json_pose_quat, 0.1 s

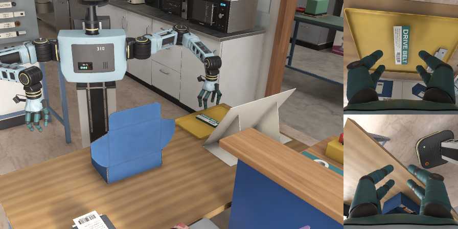R 420 -236 160, 0 0 -100, -94 34 0, 28, tips 19 -22 131, 19 22 131, -19 22 131, -19 -22 131. L 198 573 111, 0 0 -100, -50 87 0, 72, tips 19 44 131, 19 -44 131, -19 -44 131, -19 44 131. Base. Camera 1788 33 890, -87 19 -45, 19 98 3
{"right": {"position": [0.420, -0.236, 0.160], "rotation": [0.000, 0.574, -0.819, -0.002], "gripper": 0.028, "thumb": [0.019, -0.022, 0.131], "index": [0.019, 0.022, 0.131], "middle": [-0.019, 0.022, 0.131], "ring": [-0.019, -0.022, 0.131]}, "left": {"position": [0.198, 0.573, 0.111], "rotation": [0.002, -0.258, 0.966, -0.001], "gripper": 0.072, "thumb": [0.019, 0.044, 0.131], "index": [0.019, -0.044, 0.131], "middle": [-0.019, -0.044, 0.131], "ring": [-0.019, 0.044, 0.131]}, "base": [0.000, 0.000, 0.000]}

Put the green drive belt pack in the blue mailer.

{"right": {"middle": [-0.019, 0.022, 0.132]}, "left": {"position": [0.198, 0.574, 0.068], "gripper": 0.073, "thumb": [0.019, 0.045, 0.131], "middle": [-0.019, -0.045, 0.131], "ring": [-0.019, 0.045, 0.131]}, "base": [0.000, 0.000, -0.001]}
